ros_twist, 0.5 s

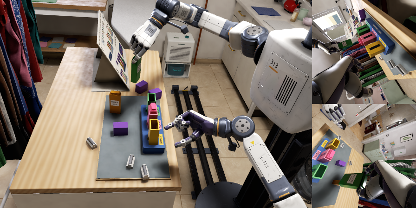R 513 -346 299, 35 -28 -89, 63 77 1, 27, tips 15 18 124, 16 76 125, 6 45 62, -10 43 56, -22 42 50. L 491 -25 180, 95 -1 -33, 1 100 1, 44, tips 14 -6 124, 15 -87 125, 6 -43 74, -10 -40 66, -21 -39 59. Base. Camera 823 498 796, -34 -70 -62, -92 37 9

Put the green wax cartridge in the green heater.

right_twist: {linear: {x: -0.101, y: 0.070, z: -0.068}, angular: {x: 0.00, y: 0.00, z: 0.58}}
right_gripper: {position: 0.012}
right_thumb: {thumb_x: 0.000, thumb_y: 0.000, thumb_z: 0.000}
right_index: {index_x: 0.000, index_y: 0.000, index_z: 0.000}
right_middle: {middle_x: 0.000, middle_y: 0.000, middle_z: 0.000}
right_ring: {ring_x: 0.000, ring_y: 0.000, ring_z: 0.000}
right_little: {little_x: 0.000, little_y: 0.000, little_z: 0.000}
left_twist: {linear: {x: 0.000, y: 0.000, z: 0.000}, angular: {x: 0.00, y: 0.00, z: 0.00}}
left_gripper: {position: 0.044}
left_thumb: {thumb_x: 0.000, thumb_y: 0.000, thumb_z: 0.000}
left_index: {index_x: 0.000, index_y: 0.000, index_z: 0.000}
left_middle: {middle_x: 0.000, middle_y: 0.000, middle_z: 0.000}
left_ring: {ring_x: 0.000, ring_y: 0.000, ring_z: 0.000}
left_little: {little_x: 0.000, little_y: 0.000, little_z: 0.000}
cmd_vel: {linear: {x: 0.000, y: 0.000}, angular: {z: 0.000}}
